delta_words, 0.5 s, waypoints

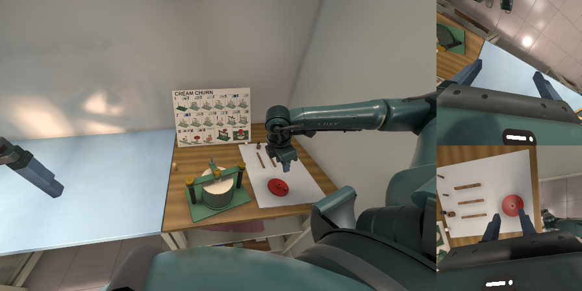R 236 401 357, 36 93 6, 20 -1 -98, 39. L -323 209 108, 0 100 0, -91 0 -42, 110. Base. Camera 1410, 0 66 75, 100 0 0

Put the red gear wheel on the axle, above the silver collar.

R right 20 down 74 near 2 cw 10 tipright 1 L down 1 tipaway 0 B500500500
